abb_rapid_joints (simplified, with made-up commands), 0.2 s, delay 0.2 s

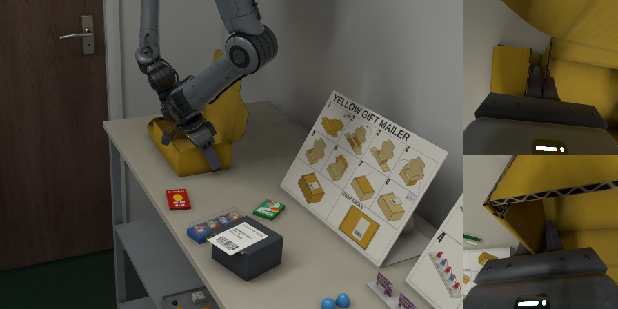R joints 24 19 -122 82 24 -70 96, 177 -83 29, 42 -11 -90, 1 99 -11, 24. L joints 23 31 -120 86 31 -56 -90, 185 148 24, 42 0 -91, 0 -100 0, 6. Torso joints 745. Base. Camera -462 -1616 863, 37 82 -44, 92 -40 4
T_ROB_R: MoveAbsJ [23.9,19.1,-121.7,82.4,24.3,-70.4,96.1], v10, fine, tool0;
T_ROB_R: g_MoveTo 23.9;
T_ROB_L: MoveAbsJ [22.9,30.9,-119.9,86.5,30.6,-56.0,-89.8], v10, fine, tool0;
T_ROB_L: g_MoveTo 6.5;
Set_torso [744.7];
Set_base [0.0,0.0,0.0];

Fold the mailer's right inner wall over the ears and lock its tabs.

T_ROB_R: MoveAbsJ [23.9,19.0,-121.7,82.4,24.3,-71.1,95.9], v10, fine, tool0;
T_ROB_R: g_MoveTo 20.9;
T_ROB_L: MoveAbsJ [22.6,30.7,-119.5,86.0,29.6,-55.7,-89.5], v20, fine, tool0;
T_ROB_L: g_MoveTo 4.6;
Set_base [-0.1,0.1,0.0];
